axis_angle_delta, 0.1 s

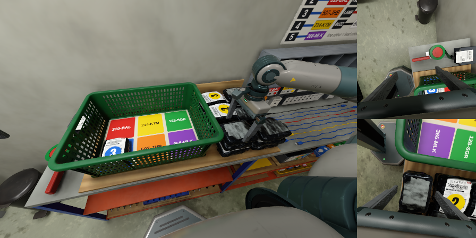R 381 -388 182, 0 0 -100, 99 -10 0, 128. L 441 435 295, 0 0 -100, 99 -12 0, 128. Base. Head -18 46. Camera 130 -25 595, 66 -22 -72, -31 -95 0

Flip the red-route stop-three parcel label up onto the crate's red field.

right position: -0.1 -0.2 -3.5; rotation: 0.12 -0.34 0.93 0.4
left position: 0.0 0.0 0.0
base: 0.0 0.0 0.0
head: 0.1 0.0
